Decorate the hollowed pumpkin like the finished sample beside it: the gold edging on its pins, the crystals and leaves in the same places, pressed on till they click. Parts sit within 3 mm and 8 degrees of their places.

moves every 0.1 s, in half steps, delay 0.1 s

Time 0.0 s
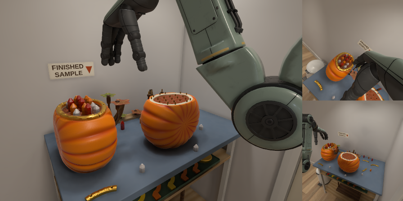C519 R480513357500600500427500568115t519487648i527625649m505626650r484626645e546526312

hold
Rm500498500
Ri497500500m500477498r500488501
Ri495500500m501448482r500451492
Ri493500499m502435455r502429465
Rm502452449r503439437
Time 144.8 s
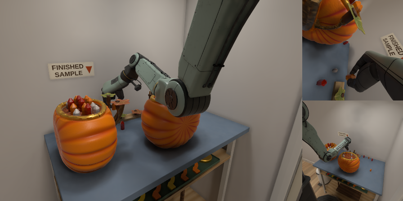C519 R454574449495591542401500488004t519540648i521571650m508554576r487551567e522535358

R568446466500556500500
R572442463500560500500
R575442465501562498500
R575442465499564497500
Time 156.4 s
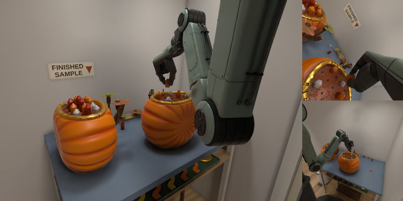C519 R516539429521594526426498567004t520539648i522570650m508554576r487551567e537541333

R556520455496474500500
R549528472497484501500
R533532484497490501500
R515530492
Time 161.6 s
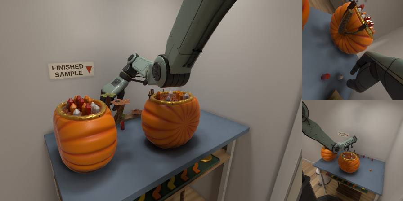C519 R449582446475595520436500423009t519537649i521576650m508553589r487549580e513521382

R487534491
R492520494
R497508496
hold
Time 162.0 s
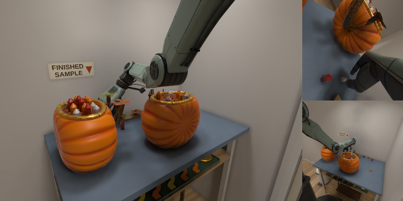C519 R446590444475595520438500421009t519537649i521576650m508553589r487549580e512521383

hold
hold
hold
R499518502500504500500t500497500i500503500
R499536502500506500500
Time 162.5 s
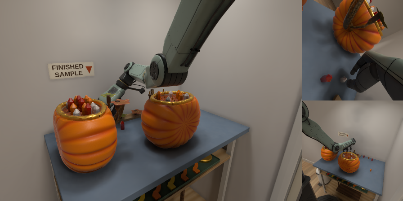C519 R446590444474594520438500421009t519537649i521576650m508553589r487549580e512521382

R499538502t500497500
R499532502
R500526500
R501518498
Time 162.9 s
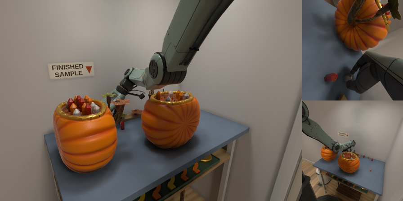C519 R446597444475595521436500423013t519534649i521579650m508553589r487549580e511520384

hold
hold
hold
hold
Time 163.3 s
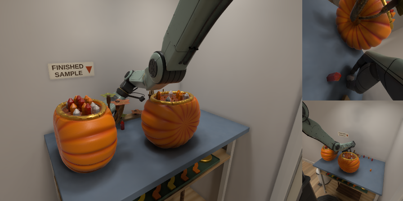C519 R446600444475594521436500423013t519533649i521579650m508553589r487549580e511519384

Rt500505500i500496500
Rt500506500i500494500
Rt500506500
Rt500505500i501494500
Rt500501500i500498500
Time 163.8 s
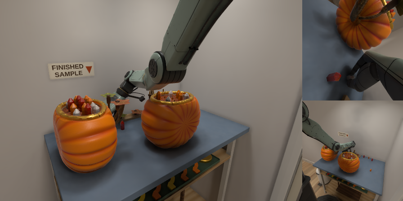C519 R446600444475594521436500423006t519539649i521574651m508553589r487549580e511519384

Rt501507498i501492498m500500499r500500499
Rt501514495i502486495m500500496r500500496
Rt502519493i503482493
Rt502518494m500500496r500500496
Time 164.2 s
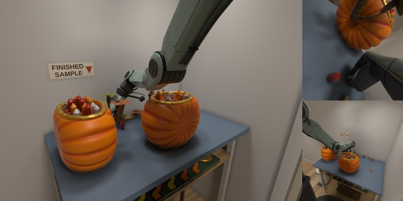C519 R446600444475594521436500423004t519540649i521572650m508553588r487549578e511519384

Rt502518494i503482494m500500496r500500497
R500500500m500500496r500500497
Rm500500496r500500497
Rm500500496r500501497
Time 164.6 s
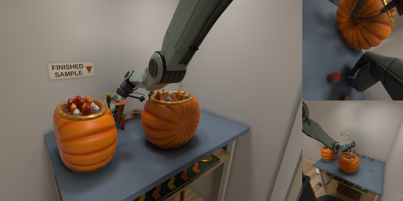C519 R446600444475594521436500423003t519540648i521572650m508553582r487549573e511519384

R500484500
R503456504m500500497r500501497
R509428509500504500500m500500497r500501497
R516410517498514499500
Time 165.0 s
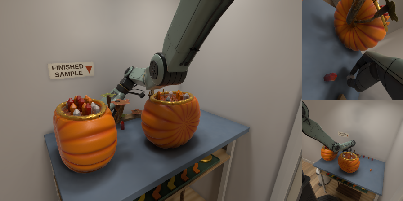C519 R446593445475594521436500423003t519540648i521572650m508553578r487550570e512520383

R522400523498524499500
R531394528498532499500t503518495m500501499r500501499
R540396528499538502500
R553408519499542502500
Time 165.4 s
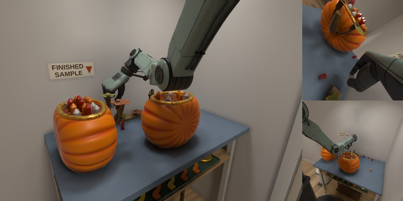C519 R452570450480595525422500437003t519540648i521572650m508554576r487551568e516524380

R565420510498544499500
R578436498498546499500
R589448490500548500500
R601458481500550500500
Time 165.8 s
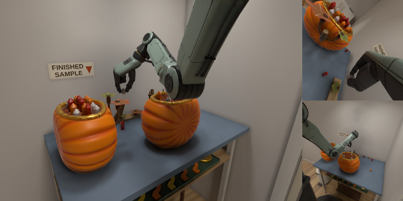C519 R468554452489595530406499467003t519541649i521572650m508554576r487551568e523529374

R609464474500554500500
R616470469500556500500
R617474467499554502500
R615478466499550502500
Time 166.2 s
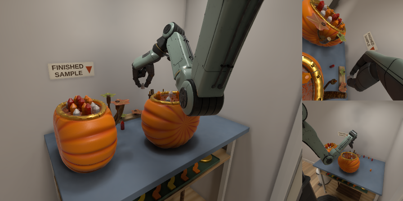C519 R492546446500594533400498506003t519541649i521572650m508554576r487551568e532536360

R611484466500546500500
R601490467501540498500
R588496470501532498500
R573504473501524498500
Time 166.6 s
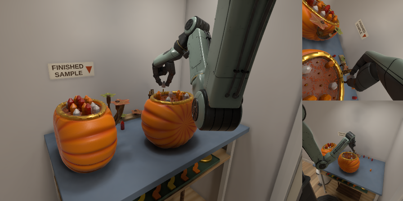C519 R513543439508594532406497535003t519541649i521572650m508554576r487551568e538540346

R559512479499516497500
R541520486498508499500
R522526493
R507522499
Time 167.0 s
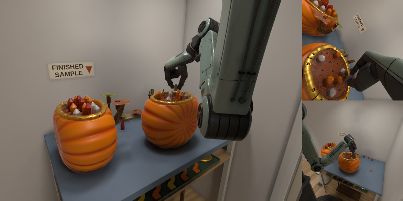C519 R527546434512594531412496547003t519541649i521572650m508554576r487551568e539541338

R500510500499500497500
hold
hold
hold
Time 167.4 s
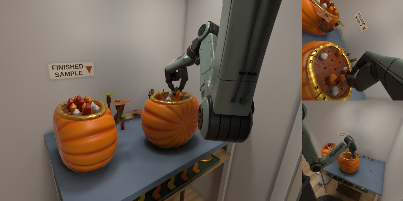C519 R527548434513594530411497546003t519541649i521572650m508554576r487551568e539541336

hold
R500502500
R500504500
R500508500499500502500
R500510500
R500510500
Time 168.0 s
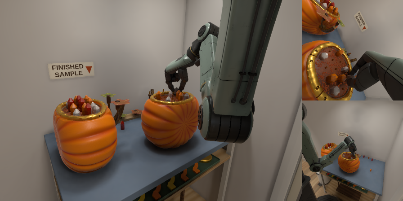C519 R527549434513595530412497547003t519541649i521572650m508554576r487551568e539541336

R500510500
R500514500
R499512502
R499512502
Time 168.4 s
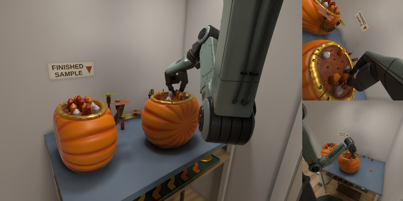C519 R527551434512595530411497546004t519540649i521571650m508554576r487551568e539541335

R501516503
R501520503498500499500
hold
hold
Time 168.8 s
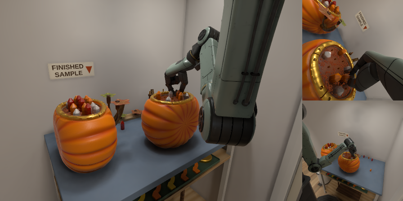C519 R527552434512594531411496546003t518540649i521571650m508554576r487551568e539541334

hold
R502510501t502514496i502487496
R502502501t501505499i501495499
R501502503t500499500i500500499
R501498503i500501500
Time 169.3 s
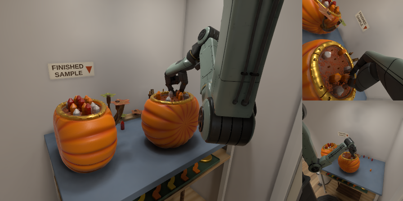C519 R527552434512595530411497546004t518540649i521572650m508554576r487551568e539541334

R499472502498504499500t500499500
R495444502497506501500t500499500i499501500
R471438503497512501500t500497500i499502500
R445450505496516503500t501497500m500498504r500498505
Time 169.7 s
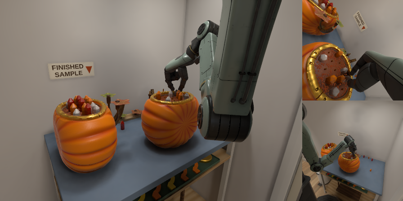C519 R527546434513595529412497548006t518539649i521573650m508554576r487551568e539541338

R419472500496520503500m500499504r500497508
R404490497496522503500t502500500i500501500m500499509r500497508
R399502494495522504500m500500505r500499507
R401504495494522506500
